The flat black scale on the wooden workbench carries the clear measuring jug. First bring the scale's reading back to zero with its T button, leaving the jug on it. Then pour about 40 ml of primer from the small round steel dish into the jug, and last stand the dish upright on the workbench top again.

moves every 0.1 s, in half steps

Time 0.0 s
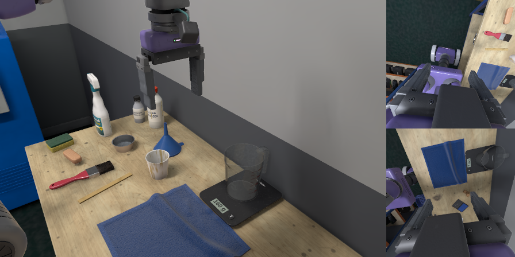C530 R489556377500600500582500557094e431510330 L340553373500600500582500557094e328513301

R500500500500500500460
R504506501500502500460
R507518505503506499460
R514538509504514499500
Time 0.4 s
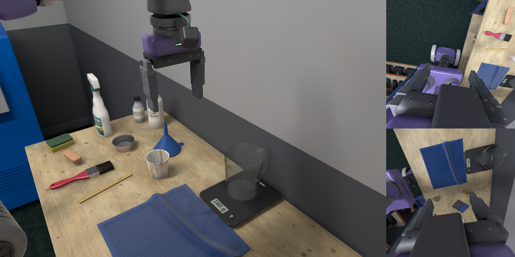C530 R490559378500600501584499554082e431510330 L340553373500600500583500557094e328513301

R521558512505522498460
R530578517507528498460
R535590521510532497460
R537596521510534497460
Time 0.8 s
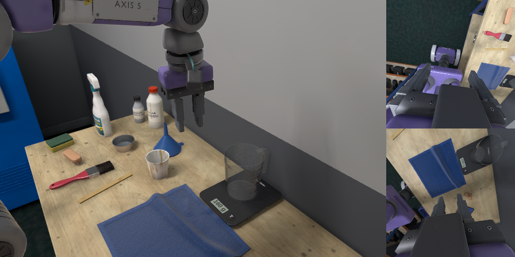C530 R496576381503600506594495535024e434511333 L340553373500600500583500556094e328513301

R537596521511534500469
R538596520511534500500
R540596520511534500500
R537596521511534500500
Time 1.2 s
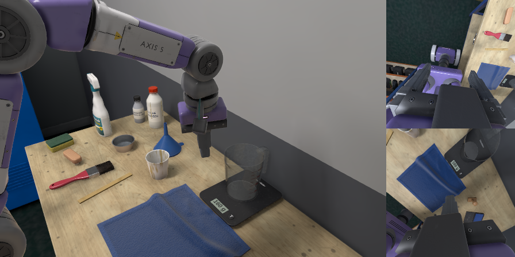C530 R504597386505599513599494509000e440514340 L340553373500600500583500556094e328513301

R537596521513534500500
R537596521513534500500
R538596520512534502500
R537598521512534502500
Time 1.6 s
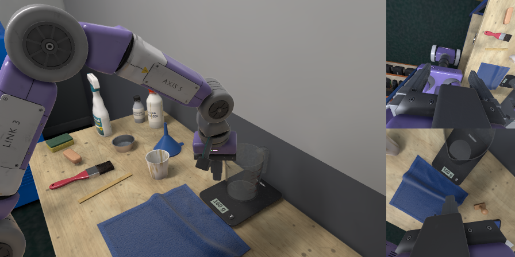C530 R512618390508598520599496484000e449520349 L340553373500600500583500556094e328513301

R539598522512534502500
R535590521512532502500
R531580519511528504500e547546523
R524562515509522503500
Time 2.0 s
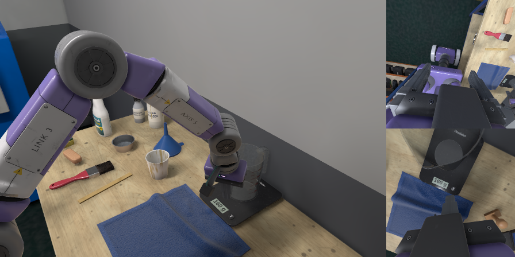C530 R519636394510596525592500462000e459531356 L340553373500600500583500556094e328513301

R518542508506514502500
R506522506504508501500
hold
R500500500
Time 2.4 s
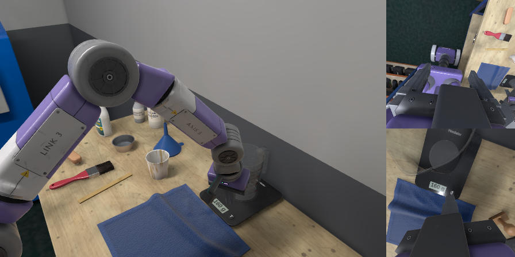C530 R521640395511596527590502457000e463535358 L340553373500600500583500556094e328513301

hold
hold
R499502502
R501508503
R502516505
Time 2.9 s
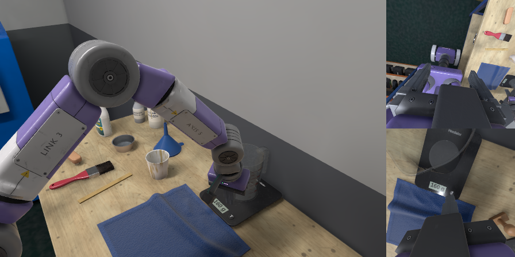C530 R521641395511596527590502457000e463535358 L340553373500600500583500556094e328513301

R504530508
R505542510
R506550508
R507550509
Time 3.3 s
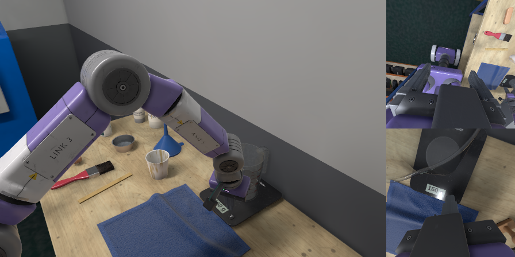C530 R522649397511596527590502457000e467540360 L340553373500600500583500556094e328513301

R506542508
R502532505
R502524501
R502518501
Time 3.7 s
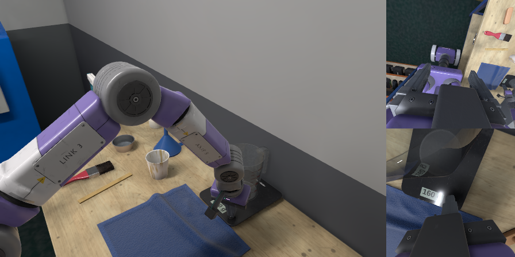C530 R523657398511596527590502457000e470546362 L340553373500600500583500556094e328513301

R500512500
R499508502
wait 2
R499502502
R499492502
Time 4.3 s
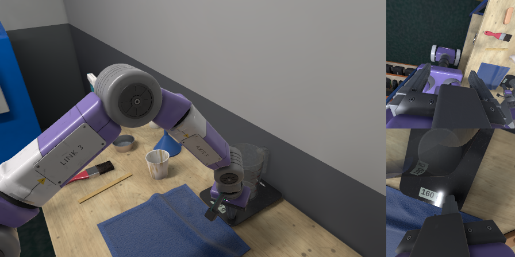C530 R523657398511596527590502457000e470546362 L340553373500600500583500556094e328513301

R496474505
R488456511502502501534
R476442519501506503500
R464434530501508504500
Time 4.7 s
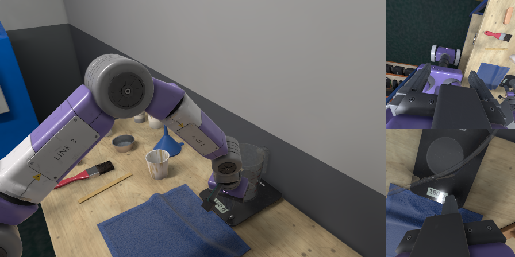C530 R521649400511596527589503455003e466541362 L340553373500600500583500557094e328513301

R451432542502512507500
R442434550504514508500
R437434552504514508500
R437436554503514510500
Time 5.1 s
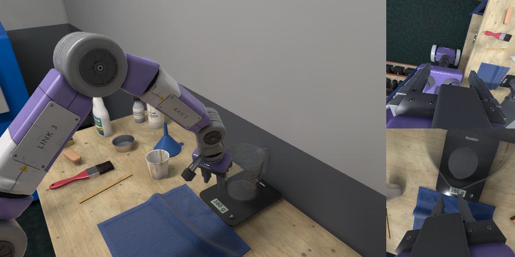C530 R509635410509595529585508447034e456531362 L340553373500600500583500556094e328513301

R435442558503516510500
R433452559503516510500
R428468562503516510500
R424480565502518511500
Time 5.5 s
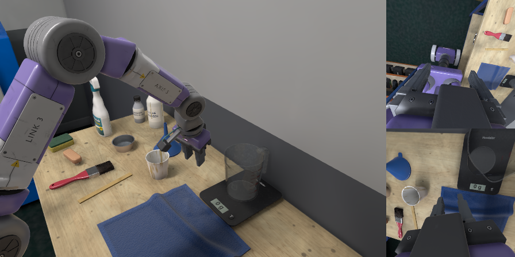C530 R495624423506595530577515438034e448526362 L340553373500600500583500556094e328513301

R421490568502520511500
R420496572504520512500
R420498572504518512500
R421496570502518511500
